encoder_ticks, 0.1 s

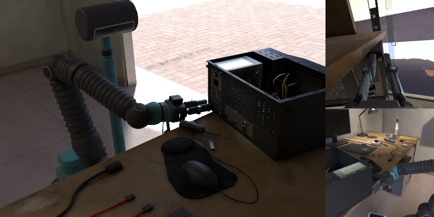R joints -13 -26 134 93 62 78, 343 278 16, 24 97 -10, -96 25 9, 15. Torso joints 91. Camera 1111 -455 546, -72 53 -45, 61 79 -6
1898,1757,3572,3105,2758,2933,15,91

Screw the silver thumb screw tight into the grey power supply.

1894,1752,3574,3106,2745,2856,22,91
